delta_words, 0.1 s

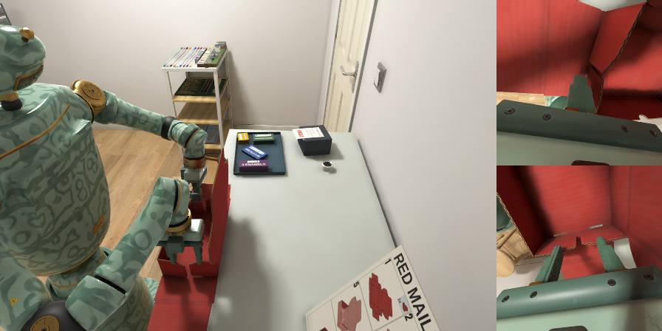R -173 633 464, 1 100 -1, 100 -1 -6, 55. L -183 673 720, -2 97 -25, -6 -25 -97, 0. Base. Camera 1552, -2 60 80, 100 3 0

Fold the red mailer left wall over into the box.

R right 1 down 12 near 1 tipleft 1 open 2 L left 2 up 1 away 53 tipnear 7 tipleft 1 open 1 B500500500
